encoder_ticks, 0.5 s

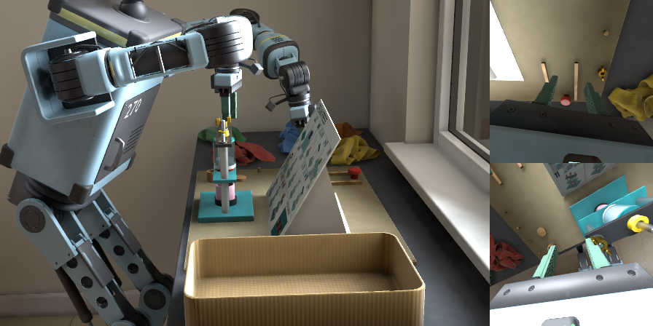R joints 127 -6 -92 102 101 -85 -72, 317 115 235, 0 0 -100, -2 -100 0, 54. L joints 128 55 -121 110 -100 63 -123, 501 301 114, 17 1 -98, 0 100 1, 51. Torso joints 418. Base. Camera 784 -1714 654, -22 93 -28, 98 22 -3
3490,1977,1005,3206,3194,1081,1231,54,3505,2674,673,3303,915,2766,653,51,418,0,0,2048

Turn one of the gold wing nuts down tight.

3486,2049,1004,3265,3186,1078,1218,54,3505,2674,673,3304,915,2767,653,51,418,0,0,2048
